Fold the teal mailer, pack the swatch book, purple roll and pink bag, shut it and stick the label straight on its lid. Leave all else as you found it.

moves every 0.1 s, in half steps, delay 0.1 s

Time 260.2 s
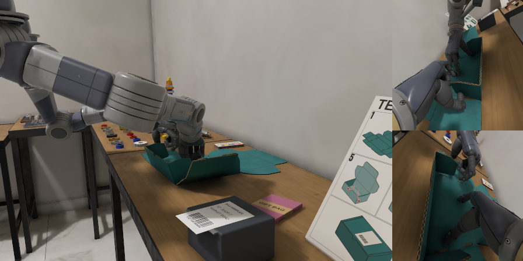C511 R490576494500600505500495600096t515484620i524605625m506609625r490540566l478539560e472512392 L473570520518593469426534558030t516484607i516422607m506456574r490460566l478462560e371548550

L489506451497534490500t500499500e522492504
Rt498500500m501494502 L486506458498528493500
L484508464501524496500
Rm501493502 L486506475501516498500
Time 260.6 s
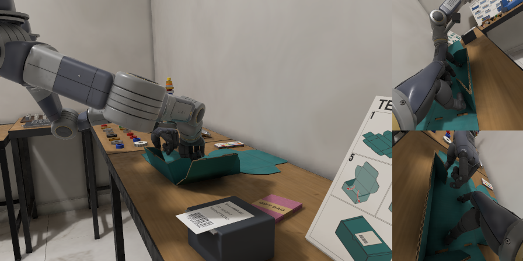C511 R490576494501600505500495600096t515484620i524605625m506609625r490540566l478539560e472512392 L471571508515591461448541575029t515483607i516422607m506456574r490460566l478462560e376547551

Rm501492502 L492502488500508500500
hold
Rm501491502 Lt501501500
hold
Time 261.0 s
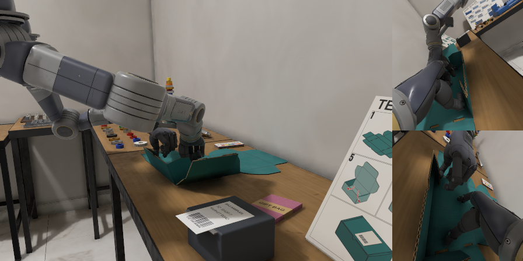C511 R490576494501600505500495600096t515484620i524605625m506609625r490540566l478539560e472512392 L469572505513591461453541578029t515483607i516422607m506456574r490460566l478462560e378547551

Rm501490502 L506486502
Rt497501500 L516460508
Rm501490503 L516432519
Rm501489503 L509412531
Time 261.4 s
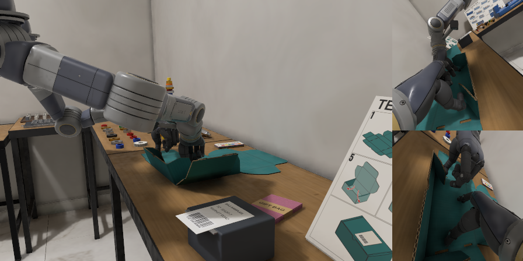C511 R490576494501600505500495600096t515484620i524605625m506609625r490540566l478539560e472512392 L471566507513591461453541578030t516484607i516422607m506456574r490460566l478462560e380545552

L514422552504494501500e520456542
Rm501488502 L534454579511488504500
L550484598517484506500
L557500603521482508500
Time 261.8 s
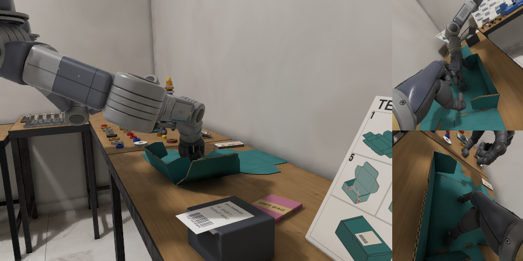C511 R490576494501600505500495600096t515484620i524605625m506608625r490540566l478539560e472512392 L477552521513593466447535577030t516484607i516422607m506456574r490460566l478462560e384536560

Rm502488503 L558512601521480508500
Rm502487503 L556522596519480505500e537454516
L547540580518484505500
L534562558516488504500
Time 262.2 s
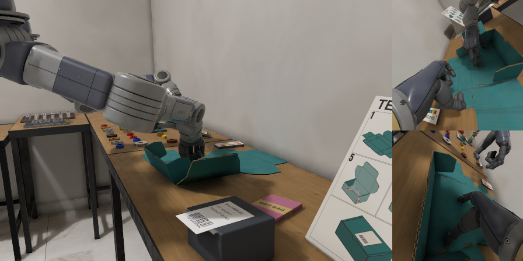C511 R490576494501600505500495600096t515484620i524605625m506608625r490540566l478539560e472512392 L489556544512598482435521573030t516484607i516422607m506456574r490460566l478462560e393525565

L523572536511490504500
Rm501486502 L514564525507492503500
L508544514
L502520505503498499500
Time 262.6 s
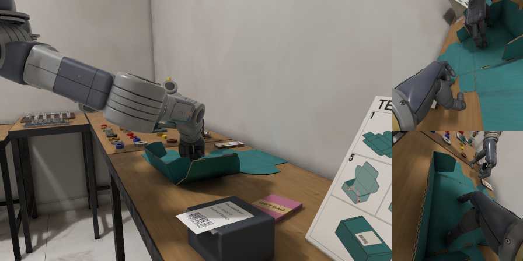C511 R490576494501600506500494600096t515483620i524605625m506608625r490540566l478539560e471512392 L493570552509599489430514570030t516484607i516422607m506456574r490460566l478462560e397525563

Rm501486502
Rm501486502
Rm501485502
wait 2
Rt497502501 L500498496
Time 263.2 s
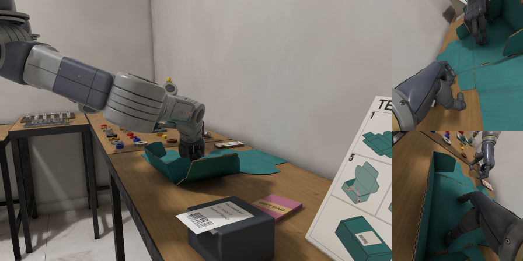C511 R490576494501600506500494600096t515483619i524605625m506607625r490540566l478539560e471512392 L493572553510599490430514569030t516484607i516422607m506456574r490460566l478462560e397526562

hold
hold
hold
Rm501485502 L500522496
L501542492
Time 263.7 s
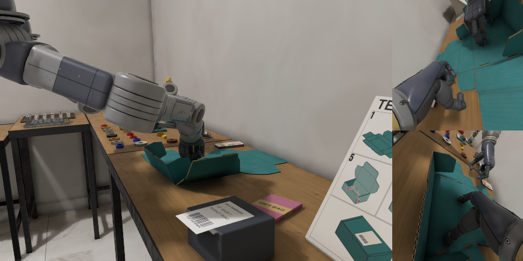C511 R490576494501600506500494600096t514482620i524605625m506607625r490540566l478539560e471512392 L493571552510599490430514570030t516484607i516422607m506456574r490460566l478462560e397526562

L502542490
Rm501484502 L504528491
L506514485
L509506478e508496497
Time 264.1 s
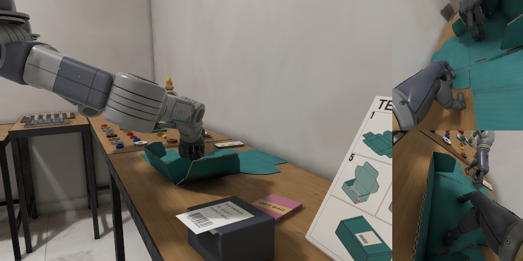C511 R490576494501600506500494600096t514482620i524605625m506607625r490540566l478539560e471512392 L494579551510599490430514570030t516484607i516422607m506456574r490460566l478462560e398528560

L510506474
L509504476
L506494483
Rt500502501m501490502 L502480490t501498499
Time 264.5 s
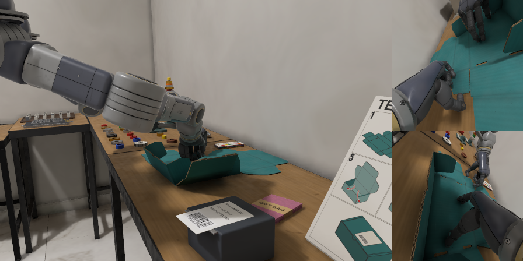C511 R490576494501600506500494600096t513483620i524605625m506602625r490540566l478539560e471512392 L496580547510599491429514569031t515485607i516422607m506456574r490460566l478462560e400528559

Rm501493502 L502460490
Rm501494502 L506450485
Rt501502501m501495502 L510452474t502497499
Rm501496502 L515460465
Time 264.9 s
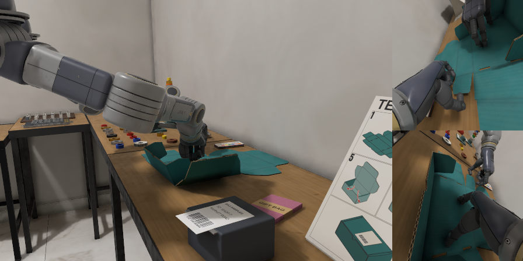C511 R490576494501600506500494600096t513483620i524605625m507601625r490540566l478539560e471512392 L496573546510599490430514570030t515485607i516422607m506456574r490460566l478462560e399526561

Rm500497502 L519474456
Rm500498502 L522488446
Rt501501501m501499502 L526510437e525498484
Rm501500502 L528532432
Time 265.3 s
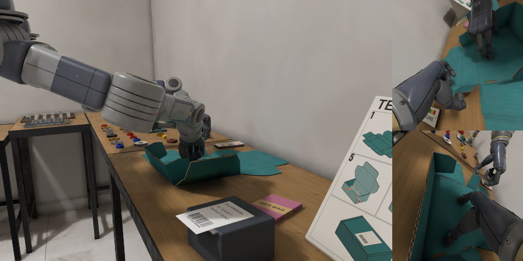C511 R490576493501600506500494600096t513483620i524605625m506601626r490540566l478539560e471512392 L499566540510599490429514569029t516484607i516422607m506456574r490460566l478462560e403524560

Rt502501500m501501501 L528554438
Rm501501501 L526552448t499503501
Rm500502501 L516530463
Rt501501501m500503501 L507526477t499502500
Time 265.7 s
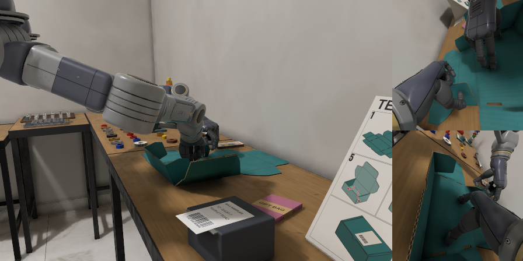C511 R490576493501600506500494600096t515483620i524605625m507602626r490540566l478539560e471512391 L506572526509599490430513570028t517483606i516422607m506456574r490460566l478462560e408525554

Rm499504501 L502516488t500501500
Rm500505501 L501506496
hold
Rm500506501 Lt500501500
